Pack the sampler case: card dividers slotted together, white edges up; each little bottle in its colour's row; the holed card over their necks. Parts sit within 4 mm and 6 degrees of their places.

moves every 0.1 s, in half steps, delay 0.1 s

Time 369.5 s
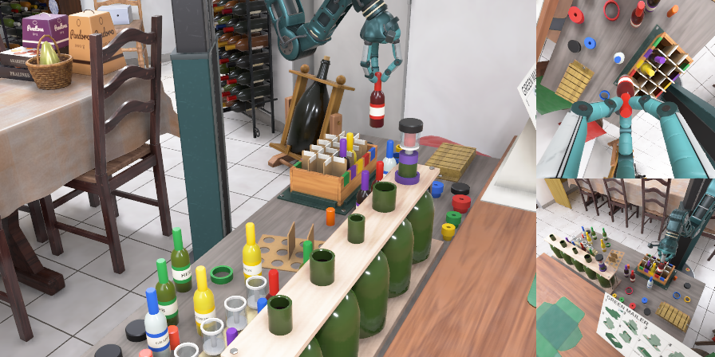C526 R565611614501600499409501541011t500486651i512507652m488507651e518598658

R448534510502500502500
R472544505
R488540502
R496526502
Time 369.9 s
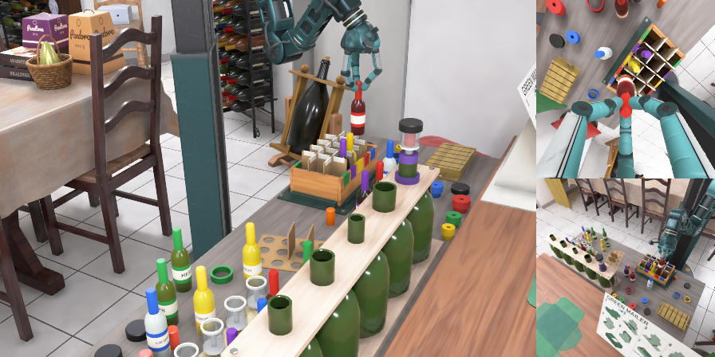C526 R555618616500600500409500541011t500486651i512507652m488507651e509602664

R500512500
hold
hold
hold
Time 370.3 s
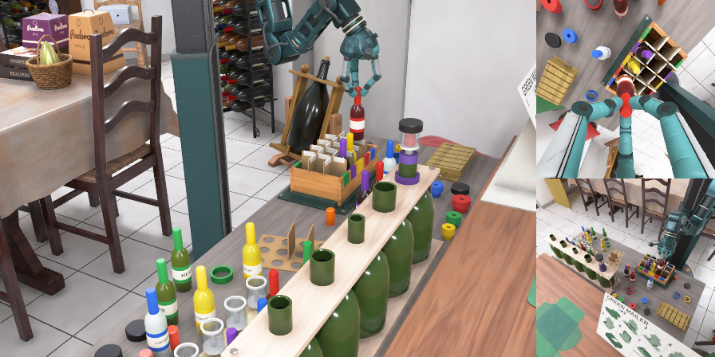C526 R555621616500600500409500541011t500486651i512507652m488507651e507603666

R500508500
R500516500
R500522502
R500524502
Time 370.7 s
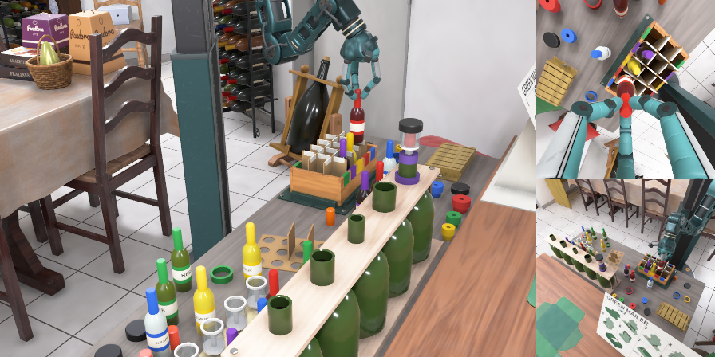C526 R555623616500600500409500541011t500486651i512507652m488507651e506603666

R500536500
R500550500
R498568500
R498578502
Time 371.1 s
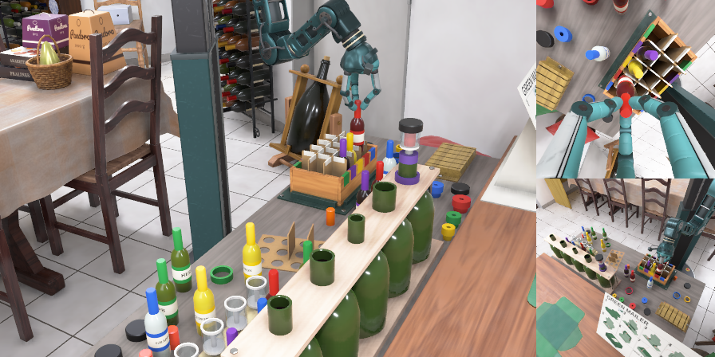C526 R555632616500600500409500541011t500486651i512507652m488507651e504604670

R498576502
R498566502t500516492i479488486m520488487
R498548500t500505497i492496496m507496496
R498530500t500499500i501500500m499500500
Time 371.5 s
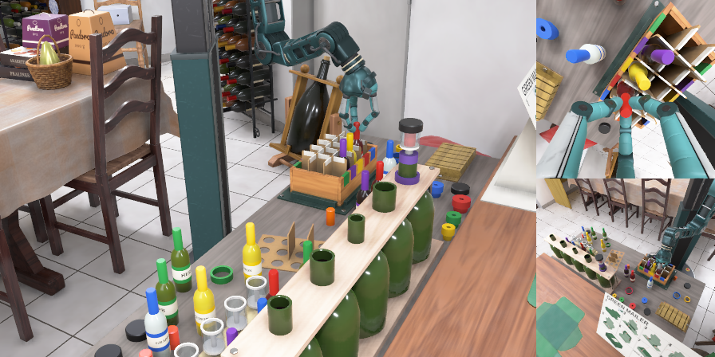C526 R555647617499600500409499541012t500486652i512507652m488507652e500605674

R500512500t500499500
Rt500499500i501501500m499501500
hold
hold
R500488500t500498499i501501499m499501499
